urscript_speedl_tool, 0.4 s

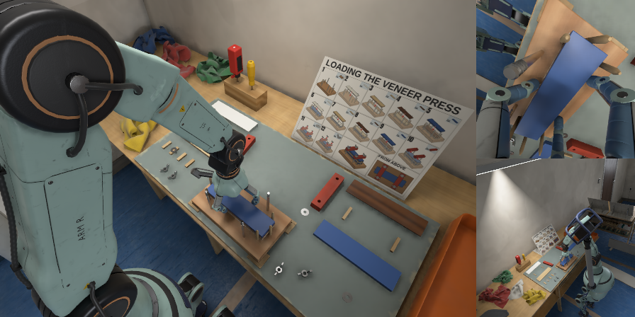R -62 659 356, 0 100 0, 67 0 74, 89, tips 0 -38 147, 49 35 146, -48 35 147. Base. Camera 741, -6 79 61, 100 7 0

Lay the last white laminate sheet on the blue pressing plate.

speedl(in_tool([-0.001, 0.018, -0.080, 0.00, 0.00, 0.00]), a=5)
rq_move(76)
set_thumb([0.000, -0.026, -0.001])
set_index([-0.002, -0.013, 0.001])
set_middle([0.006, -0.016, 0.001])
set_base([0.000, 0.000, 0.000])
